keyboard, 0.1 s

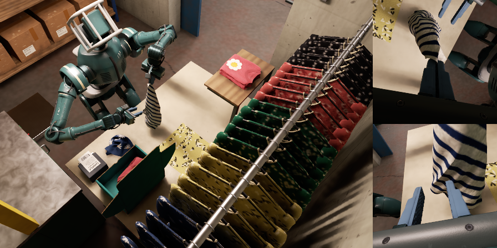R -244 1299 914, 58 47 66, 75 -1 -66, 35. L -153 1093 957, -17 99 1, -86 -16 48, 2. Base. Camera 1501, 2 84 54, 100 -3 0

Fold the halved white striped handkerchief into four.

L> x1
